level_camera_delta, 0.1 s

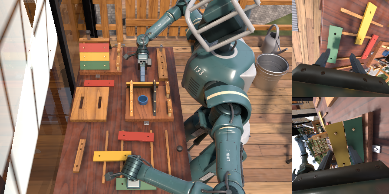R 2 999 1067, 1 53 -85, -2 85 53, 52. L -25 1012 556, 0 92 40, 0 -40 92, 62. Base. Camera 1098, 1 72 69, 100 -2 0

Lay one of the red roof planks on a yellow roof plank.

R494491517503500500507 B500500500
